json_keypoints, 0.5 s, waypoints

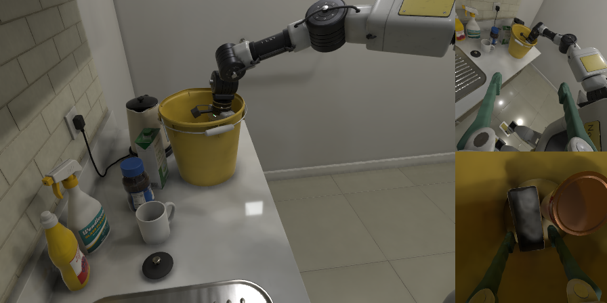R 641 -611 81, 15 5 -99, 49 -87 3, 72. L 341 -4 553, 26 -82 -51, -80 -48 36, 124. Camera 684 250 647, -8 -83 -55, -99 12 -4
{"right": {"points": [622.3, -617.3, 199.8, 617.9, -571.1, 79.8, 663.2, -651.7, 82.8]}, "left": {"points": [310.2, 94.2, 614.9, 283.6, -38.5, 579.2, 398.6, 30.6, 527.0]}}

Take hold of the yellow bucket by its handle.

{"right": {"points": [619.7, -613.8, 281.1, 618.4, -572.1, 159.5, 661.8, -653.5, 166.3]}, "left": {"points": [309.8, 94.4, 614.8, 283.2, -38.3, 579.1, 398.2, 30.9, 526.9]}}
